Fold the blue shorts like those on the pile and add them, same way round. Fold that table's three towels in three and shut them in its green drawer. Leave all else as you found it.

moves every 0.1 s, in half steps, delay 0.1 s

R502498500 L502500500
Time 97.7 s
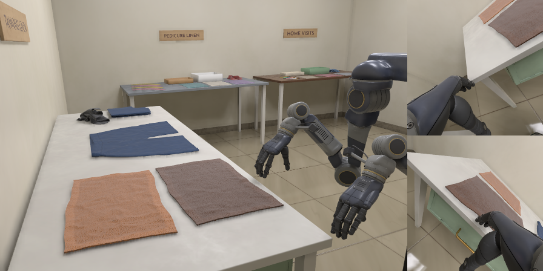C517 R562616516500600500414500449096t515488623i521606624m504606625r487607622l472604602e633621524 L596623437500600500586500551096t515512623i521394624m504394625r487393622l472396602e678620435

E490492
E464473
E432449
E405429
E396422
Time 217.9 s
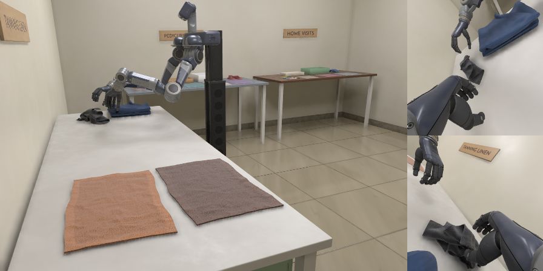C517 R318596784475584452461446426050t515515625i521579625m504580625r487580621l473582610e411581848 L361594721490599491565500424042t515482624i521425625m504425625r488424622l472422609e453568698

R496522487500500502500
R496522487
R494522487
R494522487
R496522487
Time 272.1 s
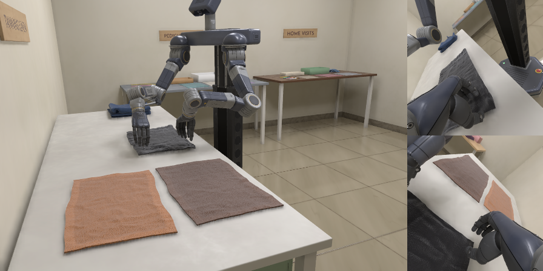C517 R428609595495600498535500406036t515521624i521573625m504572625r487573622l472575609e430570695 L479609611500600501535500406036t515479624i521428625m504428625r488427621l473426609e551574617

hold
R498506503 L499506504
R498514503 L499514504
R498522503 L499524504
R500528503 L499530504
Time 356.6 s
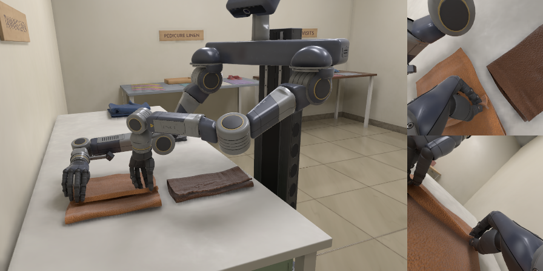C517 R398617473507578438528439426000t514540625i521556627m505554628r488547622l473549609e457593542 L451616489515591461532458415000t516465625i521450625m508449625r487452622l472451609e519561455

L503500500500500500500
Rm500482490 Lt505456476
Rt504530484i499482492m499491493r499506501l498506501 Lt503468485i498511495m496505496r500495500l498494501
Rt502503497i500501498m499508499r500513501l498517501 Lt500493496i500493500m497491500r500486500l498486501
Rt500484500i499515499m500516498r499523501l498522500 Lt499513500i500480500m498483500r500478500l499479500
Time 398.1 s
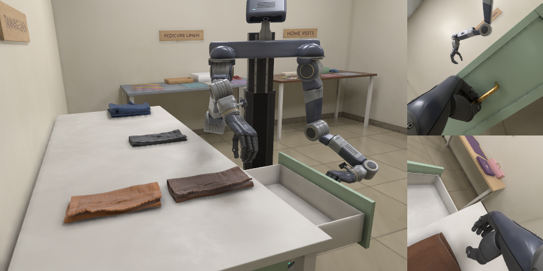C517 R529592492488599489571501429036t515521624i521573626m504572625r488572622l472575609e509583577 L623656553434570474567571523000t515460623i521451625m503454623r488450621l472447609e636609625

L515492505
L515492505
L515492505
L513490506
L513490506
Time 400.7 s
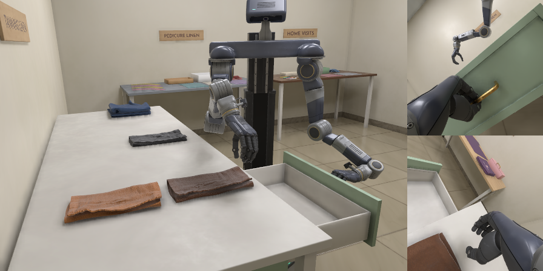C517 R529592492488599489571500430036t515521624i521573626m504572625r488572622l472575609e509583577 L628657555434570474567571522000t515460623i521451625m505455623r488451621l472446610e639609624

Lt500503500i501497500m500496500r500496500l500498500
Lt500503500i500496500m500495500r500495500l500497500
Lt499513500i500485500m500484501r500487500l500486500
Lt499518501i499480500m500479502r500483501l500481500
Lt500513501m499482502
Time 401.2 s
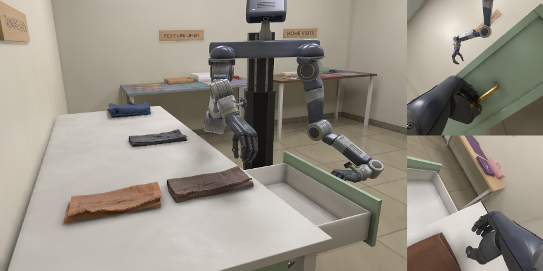C517 R529592492488599489571500430036t515521624i521573626m504572625r488572622l472575609e509583577 L629656555434570474566571523012t515469623i522441625m505443624r488441621l472437610e639609624

Lt500507501i500490500m499488501r500488501l501491499
Lm499489502
Lm499490501r500496500
L496498501m499491501
Lm499492501
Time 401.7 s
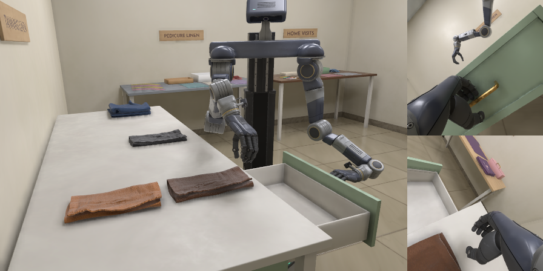C517 R529592492488599489571501430036t515521624i521573626m504572625r488572622l472575609e509583577 L629657555434570474566571523037t515480624i522427625m504429625r488426622l473424609e639609624

hold
Lm499494501
hold
hold
Lm500496501
Lm500497501
hold
Lm500498501
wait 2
R489498506500508498500t500493500i500507500m500507500r500507500l500507500 L509492506502500500500t500506500i499494500m501492500r500494500l500494500
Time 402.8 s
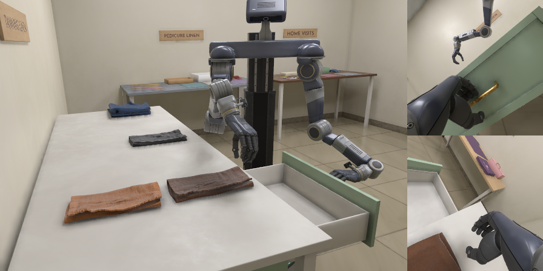C517 R529592492488599489571501429036t515521624i521573626m504572625r488572622l472575609e509583577 L629656555433570474566571523039t515480624i522427625m503425626r488426622l473424609e639609624

R479496510500516498500 L525484512m501491500
R470496516500524498500 L535474514502498498500m501496500
R462494517500530498500 L537466516504498497500m500501499
R459496520499532496500 L531462515505500495500m500503499
R459494520499532496500 L525458512504500491500
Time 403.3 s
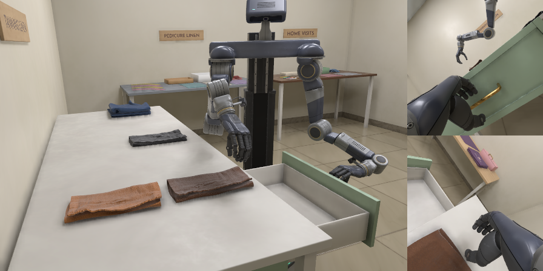C517 R522591495488599491555499417050t515515624i521579626m504579625r488579622l472582610e507587581 L636650558435572475567570526051t515486624i521421625m504419625r488420622l473418609e640609625

R459496520499534496500 L518456509504500491500
R460494517499534496500 L516454507503500491500
R460496517502532498500 L511452506503500491500
R461496519502532498500 L505452505504500491500
R459496520499534496500 L500450502504498489500
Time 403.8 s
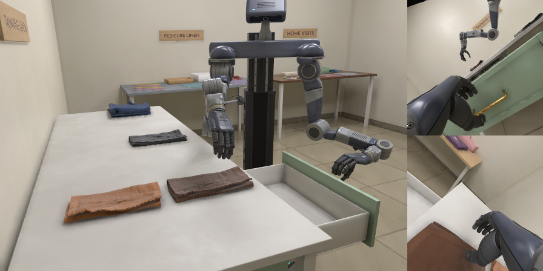C517 R511590500490599494527497404050t515514624i521579626m504579625r488579622l472582610e507591585 L641638560442578478573562528050t515486624i521421625m504420625r488420622l473418609e638609626

R459494520499534496500 L494448499506496487500
R459494520500532498500 L489444498506496487500
R459496520500532498500 L485444497506496487500
R459496520501532496500 L483444495506496487500
R459494520501532496500 L481444495505496485500
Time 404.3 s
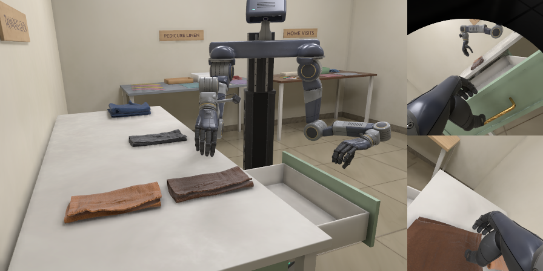C517 R500589505492600497495496400050t515514624i521579626m504579625r488579622l472582610e506593587 L639624559453586481579551534050t515486624i521421625m504420625r488420622l473418609e635610627

R459494518500534498500 L479448494505494485500
R460496517500534498500 L476454492506494487500
R463496519499532496500 L476460492506496487500
R465496519499530496500 L474466491506498489500
R464496517500528498500 L466470490504498491500
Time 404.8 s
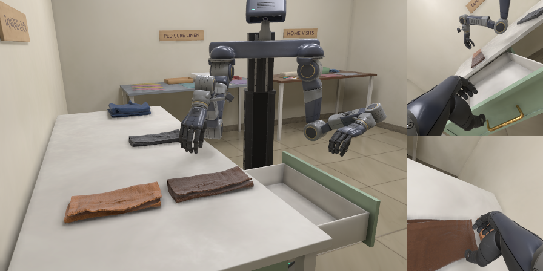C517 R489588510495600499464497407050t515514624i521579626m504579625r488579622l472582610e506593588 L634611557467593484584537540050t515486624i521421625m504420625r488420622l473418609e637609626

R464496517502526498500 L459472487504500489500
R466494516502526498500 L452474482504500489500
R468496516500526498500 L445478479504500491500
R468496516500526498500 L437480479504500491500e515494483
R468496516500526498500 L431480478503500491500e518494478
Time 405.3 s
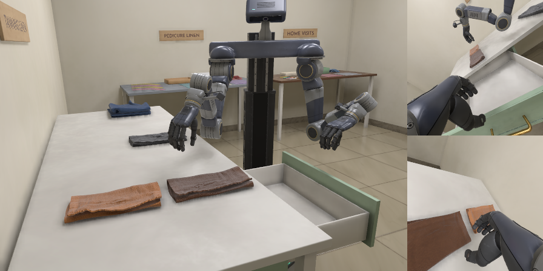C517 R480588514497600500442498419050t515514624i521579626m504579625r488579622l472582610e505593588 L621605552476596489587527542050t515486624i521421625m504420625r488420622l473418609e639608622

R470496516500526498500 L426482475503500491500
R472496513500524498500 L426486473504500491500
R477496510500520498500 L437492477503500493500
R485498509500514498500 L454496484501500496500
R493498507 L477498494
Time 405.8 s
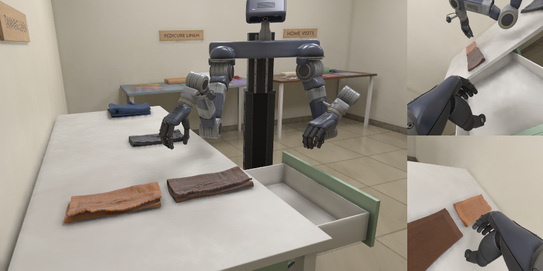C517 R473587517500600500425500433050t515514624i521579626m504579625r488579622l472582610e504592587 L603602545484598493589518542050t515486624i521421625m504420625r488420622l473418609e643606613

R499498504500502500500
hold
hold
hold
hold
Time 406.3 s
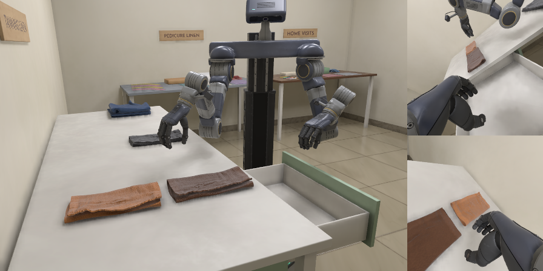C517 R472587517500600500424500435050t515514624i521579626m504579625r488579622l472582610e504592587 L601602544484598493589517543050t515486624i521421625m504420625r488420622l473418609e643606613

hold
R502498500 L502500502
hold
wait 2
L479498494500500498500
L454498482
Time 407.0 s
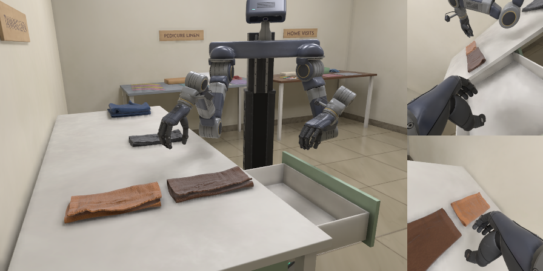C517 R472587517500600500424500435050t515514624i521579626m504579625r488579622l472582610e504592587 L601602544484599493589517543050t515486624i521421625m504420625r488420622l473418609e643606612

L428500472502500498500
L413500467502502498500
L408498466499502496500
L409498468499502496500
L413498469502502498500
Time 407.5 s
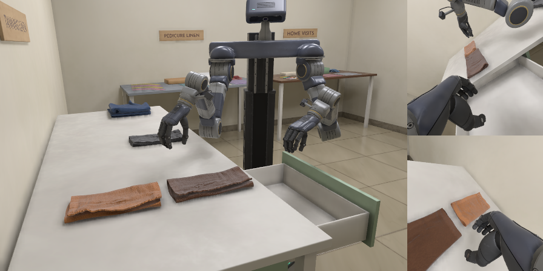C517 R472587517500600500424500435050t515514624i521579626m504579625r488579622l472582610e504592587 L580602536488599494590513541050t515486624i521421625m504420625r488420622l473418609e641601597

L417500470502502498500
L424500473
L428500474500500498500
L432500474499500496500
L435500475500502498500e470466457
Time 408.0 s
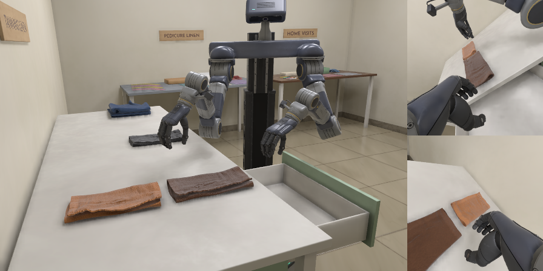C517 R472587517500600500424500435050t515514624i521579626m504579625r488579622l472582610e504592587 L558602528491600496591510540050t515486624i521421625m504420625r488420622l473418609e633593583

L439502479500502498500
L446502481500502498500
L450502483502502498500
L452500484502502498500
L459502485500502498500
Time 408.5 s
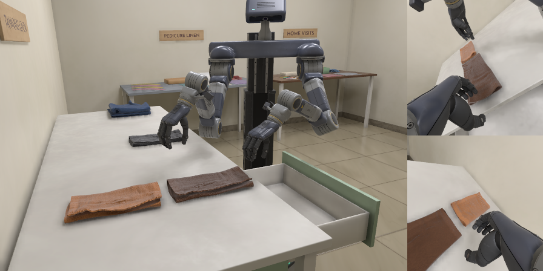C517 R472587517500600500424500435050t515514624i521579626m504579625r488579622l472582610e504592587 L542603521494600498592506539050t515486624i521421625m504420625r488420622l473418609e623585574

L463502486500502498500
L470504489501502496500
L472504491
L476504492500500498500
L483504495500502498500
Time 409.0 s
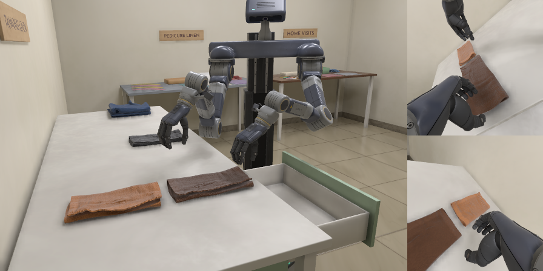C517 R472587517500600500424500435050t515514624i521579626m504579625r488579622l472582610e504592587 L532604518497600499593503537050t515486624i521421625m504420625r488420622l473418609e616579570

L489504496501502496500
L491506497
L496516499500502498500
L500526502
L503544504
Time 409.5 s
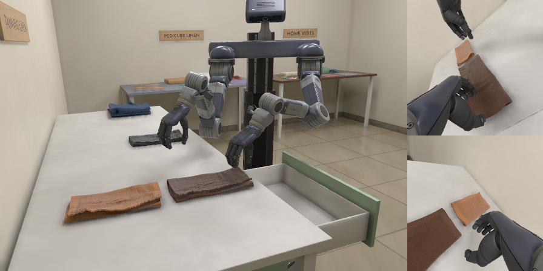C517 R472587517500600500424500435050t515514624i521579626m504579625r488579622l472582610e504592587 L530608516500600500593500536050t515486624i521421625m504420625r488420622l473418609e613578570

L502558502
L502552502
L500532502500500500500
L502514502
L503504504
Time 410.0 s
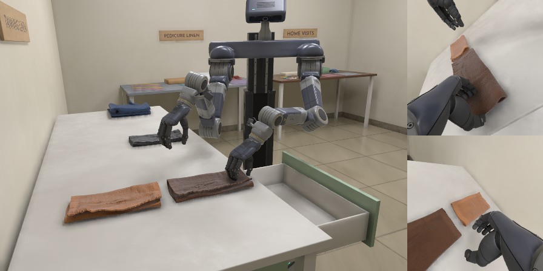C517 R472587517500600500424500435050t515514624i521579626m504579625r488579622l472582610e504592587 L529619516500600500594500535050t515486624i521421625m504421625r488420622l473418609e613581573

Li501499501
Lm499500501
hold
L502504502
hold
L503506504i501498500
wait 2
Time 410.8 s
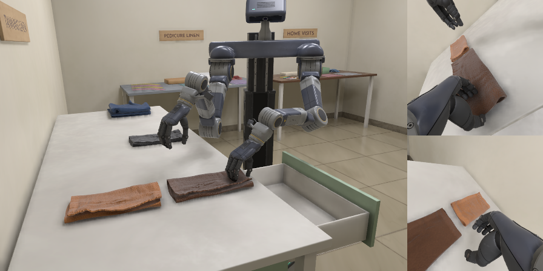C517 R472587517500600500424500435050t515514624i521579626m504579625r488579622l472582610e504592587 L529620516499600499594501535050t515486624i521421625m504421625r488420622l473418609e613582573

hold
hold
Li501497500
L502508502
hold
L505506503m500499501
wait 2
Lt500496500i500502500m500504500r500504500l499504500
L500506502t500495500i500504500m500505500r500505500l499505500
L498508502t500495500i500505500r500505500l500505500
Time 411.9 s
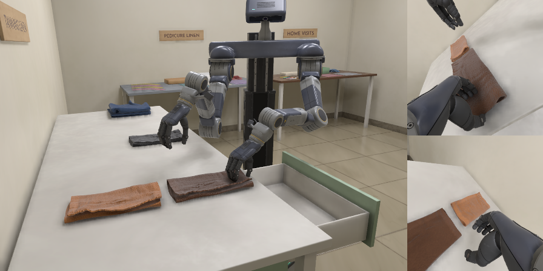C517 R472587517500600500424500435050t515514624i521579626m504579625r488579622l472582610e504592587 L529620516499600499594501535048t515484624i521422625m504422625r488422622l473420609e613582573

L498508502t500496500i500504500m500505500r500505500l500505500
L500506502t500496500i500504500m500505500r500505500l500505500
L500508502t500496500i500504500m500505500r500505500l500505500
L500508502t500496500i500504500m500505500r500506500l500505500
L500508502t500496500i500504500m500505500r500506500l500505500
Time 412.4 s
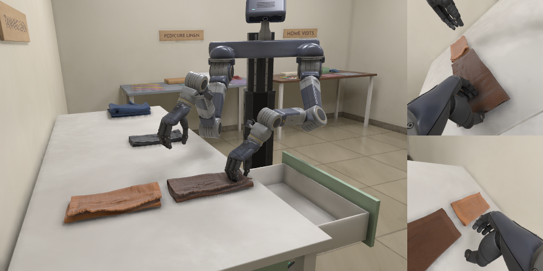C517 R472587517500600500424500435050t515514624i521579626m504579625r488579622l472582610e504592587 L528620516499600499594501535035t515478624i521428625m504428625r488429622l472428609e612581572

L500508502t500495500i500504500m500504500r500506500l500505500
L500508502t500495500m500504501r500506500l500505500
L500508502t500495500i500503501m500504501r500506500l500505500
L500508502t500495500i500503501m500504501r500506499l500505500
L500508502t500495500i500503501m500505500r500507499l500505500
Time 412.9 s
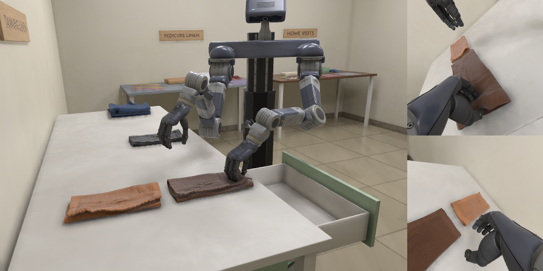C517 R472587517500600500424500435050t515514624i521579626m504579625r488579622l472582610e504592587 L526620515499600499594501535024t515473625i521434625m504434625r487437622l473436609e610580572

L500510502t500494500i500505500m500505500r500506499l500505500
L500508502t500494500i500506500m500505500r500505500l500505500
L500508502t500493499i500506500m500505500r500505500l500505500
L500508502t500492499i500506500m500505500r500505500l500505500
L500508502t500496499i500507500m500505500r500506500l500505500
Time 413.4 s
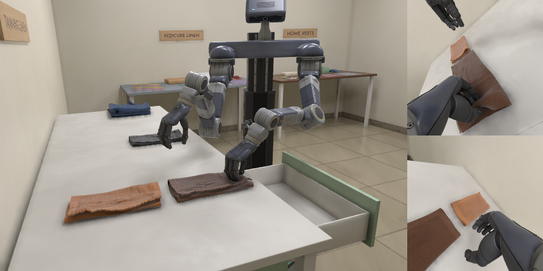C517 R472587517500600500424500435050t515514624i521579626m504579625r488579622l472582610e504592587 L525620515499600499594501535014t515470626i521440626m504440625r487444622l472443609e609579572

L500508502i500507499m500505500r500506499l500505500
L502506502i500502499m500506500r500507499l500505500
Lm500506500
L505508503m500506499
Lt501485496i500507498m500503498r501501499l500499500
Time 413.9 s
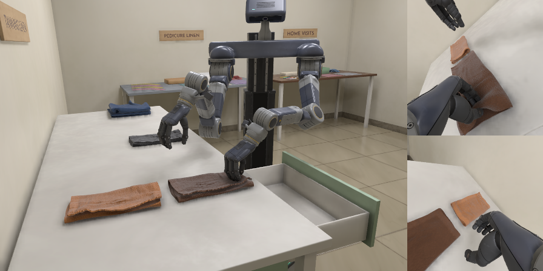C517 R472587517500600500424500435050t515514624i521579626m504579625r488579622l472582610e504592587 L524619515500600499594501535013t514472626i520443626m504446627r487451622l472451609e608578571

Lt503468489i500515495m500507496l500499500
Lt506455478i499522490m501511493
Lt507455476i498524489m501512494r500501500
Lt508457476r500502500
Lm500513494l500501500
Lt508457476i497524488r500503499
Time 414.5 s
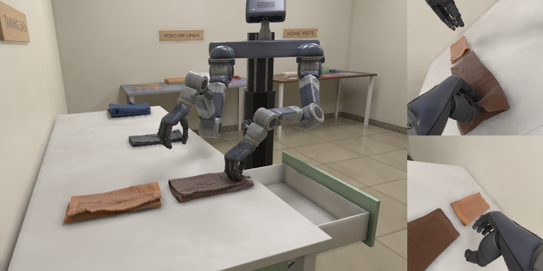C517 R472587517500600500424500435050t515514624i521579626m504579625r488579622l472582610e504592587 L525619515500600499594500535004t513465624i522446626m504446625r487450622l473450609e608578571

hold
Lt508456476i497524488m503513493l500501500
Lt508457478m503513494
L507506503t505470487i498513494m502504497r500494501l498493501
L509504504t502498498i499491499m500487500r500479502l497479502
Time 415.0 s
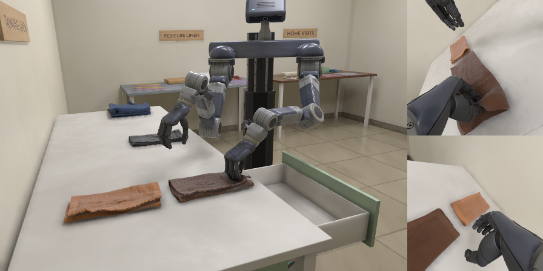C517 R472587517500600500424500435050t515514624i521579626m504579625r488579622l472582610e504592587 L525619515500600499594500535004t513465624i522446626m502447626r487451622l473451609e608578571

L509504504t502519500i499480500m501477500r499472500l499471500
L509502504t502524500i499476499m501481499r500478499
Lt502525500i499477499m501479499r502487497
L507500503t500510500i499482499m502485500r503488497l502494499
L507498505t500501500i499488499m502488500r502492499
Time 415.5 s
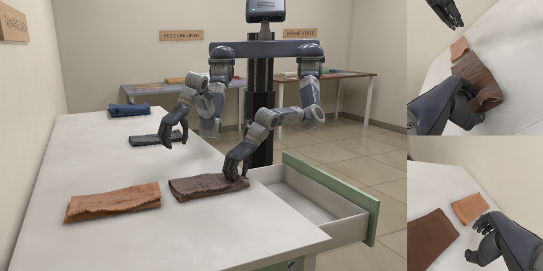C517 R472587517500600500424500435050t515514624i521579626m504579625r488579622l472582610e504592587 L526619515500600500594500535051t516488624i521421625m504422624r487423621l471421610e610579572

Lr500498501
L505498505m500497500r499503501
L507496505t500499500i500501501m500500501r499504501
L507496503i501503501m499502501
L507498503i501505501m499503501
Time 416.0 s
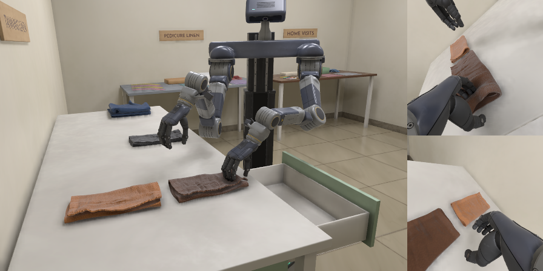C517 R472587517500600500424500435050t515514624i521579626m504579625r488579622l472582610e504592587 L527619516500600500594500535058t515486624i520413624m505414625r488419621l473419609e611580572

L507496503i501505501m499504501
L507496505i500505500m500504500
L507496505i500505500m500504500
L507496503i500504500m500504500
Li500502500m500502500
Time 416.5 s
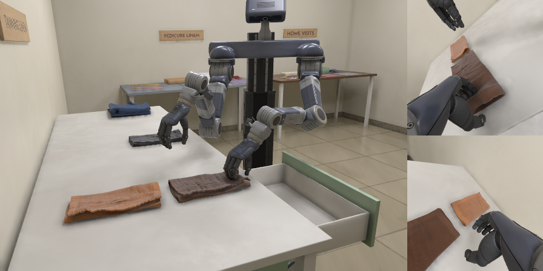C517 R472587517500600500424500435050t515514624i521579626m504579625r488579622l472582610e504592587 L528618516500600500593500535052t515486624i521420625m504419625r488420622l473419609e612581572

hold
hold
L503492504
L503484504
L502476502
L502472502
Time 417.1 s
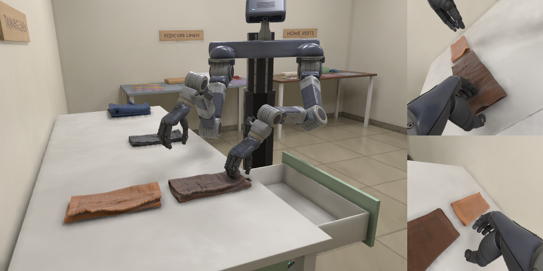C517 R472587517500600500424500435050t515514624i521579626m504579625r488579622l472582610e504592587 L529616516500600500594500535050t515486624i521421625m504421625r488420622l473419609e612580572

L502474502
L498478500
L489480498
L483484497
L481488495
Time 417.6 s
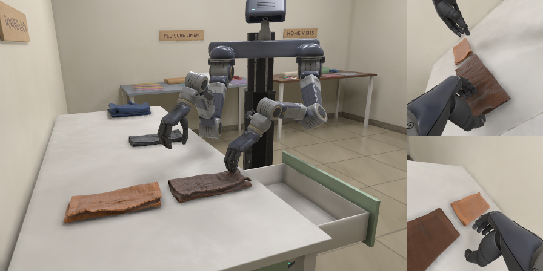C517 R472587517500600500424500435050t515514624i521579626m504579625r488579622l472582610e504592587 L527610516500600500593500536050t515486624i521421625m504421625r488420622l473419609e610577570

L485492495
L494496499
hold
hold
hold
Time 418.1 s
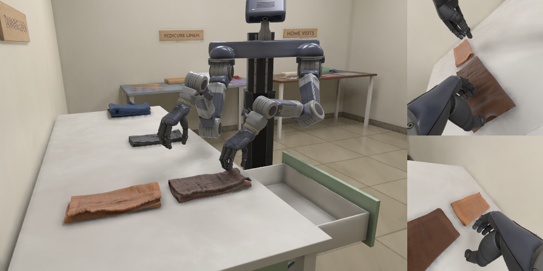C517 R472587517500600500424500435050t515514624i521579626m504579625r488579622l472582610e504592587 L524609515500600500594500535050t515486624i521421625m504421625r488420622l473419609e608575569

L498502500t500504500i500495500m500496500r500495500l500495500
L491508497t500505500m500495500
L487512496
L489516498l500499500
L491518497498500502500
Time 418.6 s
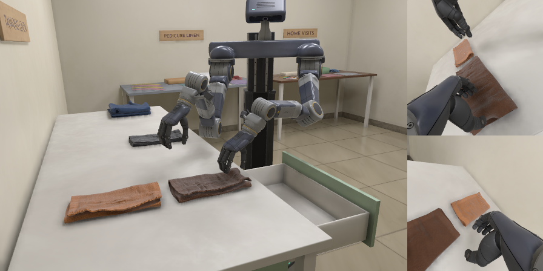C517 R472587517500600500424500435050t515514624i521579626m504579625r488579622l472582610e504592587 L522611514500600500594499535059t515490624i521416625m504416625r488416622l473414609e605574569

L496520499
L498522502
L501522504
L502518502
L502512502
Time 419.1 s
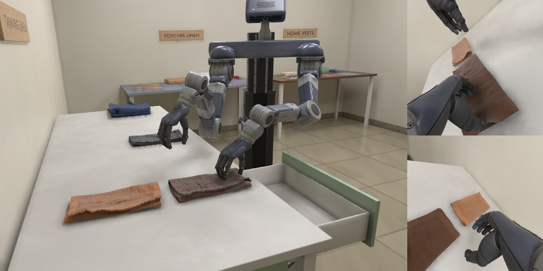C517 R472587517500600500424500435050t515514624i521579626m504579625r488579622l472582610e504592587 L521617513500600500593500535060t515491624i521416625m504416625r488415622l473413609e605576571

hold
hold
L502500502
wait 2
L502502502
L502504502
Li500499500
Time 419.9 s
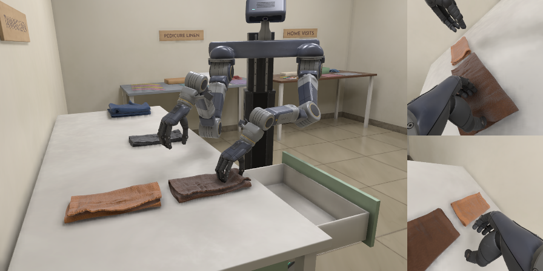C517 R472587517500600500424500435050t515514624i521579626m504579625r488579622l472582610e504592587 L521619513499600499594501535060t515491624i521416625m504416625r488415622l473413609e604576571

L502504502
hold
L503504504i500499501
L503506504
L502506502m500499500
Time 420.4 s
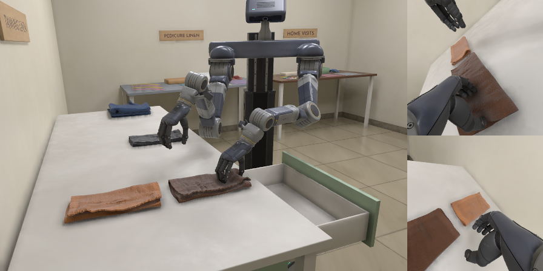C517 R472587517500600500424500435050t515514624i521579626m504579625r488579622l472582610e504592587 L521619513499600499593501535060t515491624i521416626m504416625r488415622l473413609e605576571

L502506502i500498500
hold
L503508504m499498501
hold
Li500497500
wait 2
Lt500494500i500504499m500505500r500505500l500505500
Li500504500
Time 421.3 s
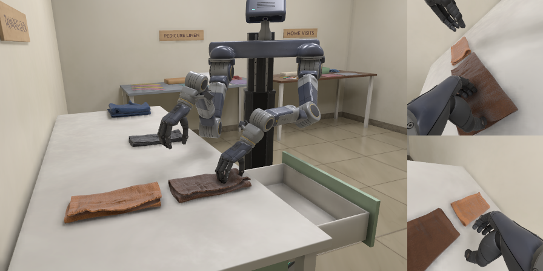C517 R472587517500600500424500435050t515514624i521579626m504579625r488579622l472582610e504592587 L521620513498600499593502535059t515490624i521416625m504416625r488416622l473414609e605576571

L504508501i500505500r500505500
L505508503t500496500i500505500m500505500r500505500l500504500
L507510503t500496500i500505500m500505500r500505500l500504500
Lt500496500i500505500m500505500r500505500l500504500
Lt500496500i500505500m500505500r500505500l500504500
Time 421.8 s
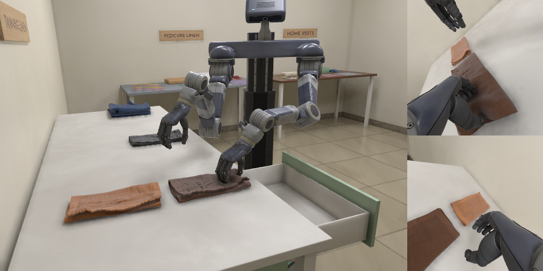C517 R472587517500600500424500435050t515514624i521579626m504579625r488579622l472582610e504592587 L520620513498600499594502535047t515484624i521422625m504422625r488423622l473422609e604576571

Lt500496500i500505500r500505500l499504500
Lt500496500i500505500m500504500r500505500l500504500
Lt500496500i500505500m500504500r500505500l500504500
L507512505t500496500i500505500m500504500r500506500l500505500
Lt500495500i500505500m500504501r500506500
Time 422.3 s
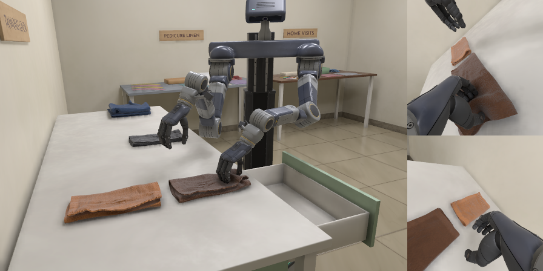C517 R472587517500600500424500435050t515514624i521579626m504579625r488579622l472582610e504592587 L520620513498600499593502535039t515480624i521426626m504427625r488430622l473428609e604576571

Lt500495500i500506500m500504501r500506500l500505500
Lt500495500i500506500m500504501r500506499l500505500
Lt500495500i500506500m500505500r500507499l500505500
L507512503t500495500i500506500m500505500r500507499l500505500
Lt500494500i500507500m500505500l500505500
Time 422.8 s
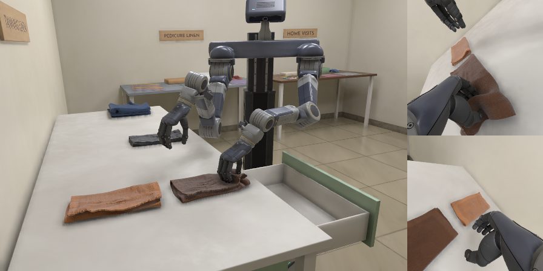C517 R472587517500600500424500435050t515514624i521579626m504579625r488579622l472582610e504592587 L520620513498600499593502535028t515476625i521432626m504434625r487438622l473435609e604576571

Lt500494499i500507499m500504500r500505500l500505500
Lt500493499i500508499m500504500r500505500l500505500
L507510505t500493499i500503499m500505500r500505500l500506500
Lr500506499l500506500
L507512503t500493499m500505500r500506499l500506500
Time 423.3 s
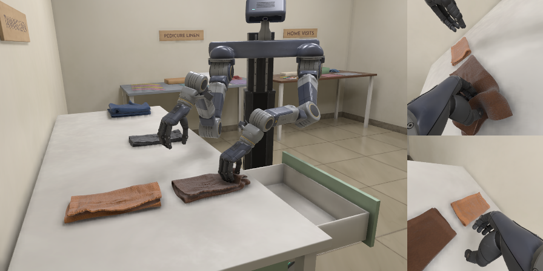C517 R472587517500600500424500435050t515514624i521579626m504579625r488579622l472582610e504592587 L520620513498600499593502535019t515472625i521436626m504439625r487443622l473444609e604576571

Lt500498500m500505500r500506499l500506500
Lt500496499m501500500r500499500l500502500
Lt502480494i500509497m501504498l500495500
Lt504464485i500518494m501509496
L507510505t506456478i499523491m501512495
